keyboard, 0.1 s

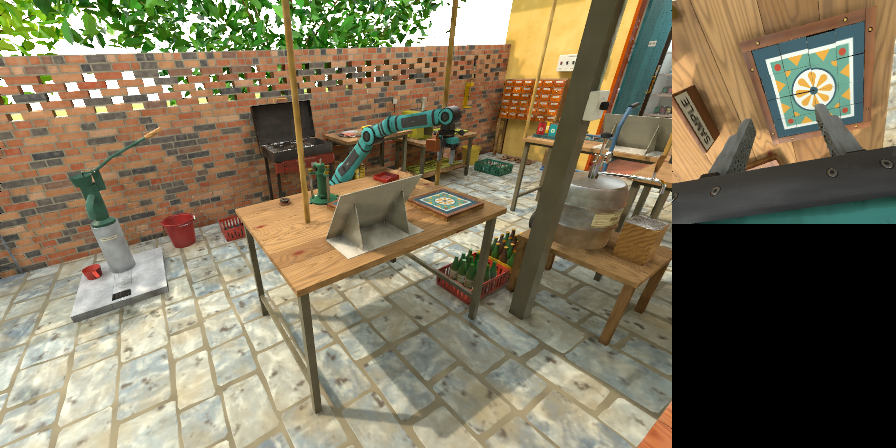R 553 461 1600, 0 100 0, 51 0 -86, 68. Base. Camera 697, -2 45 89, 100 5 0

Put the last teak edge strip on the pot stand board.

esc
